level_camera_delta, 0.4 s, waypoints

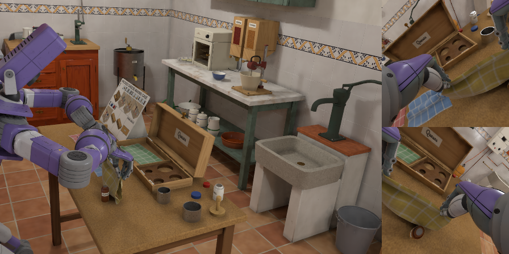R -220 757 1399, 0 100 0, 87 0 49, 0, tips 16 39 125, 22 50 126, 8 50 126, -13 47 121. L -308 756 1553, 0 100 0, -87 0 -49, 0, tips 15 -41 124, 22 -51 126, 4 -50 125, -13 -47 122. Base. Camera 877, 3 35 93, 100 -8 0

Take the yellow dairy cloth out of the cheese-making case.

R549557529500500500500t504536482i497479489m497489494r500501500 L549557529500500500500t505468484i497520490m501509496r500500500
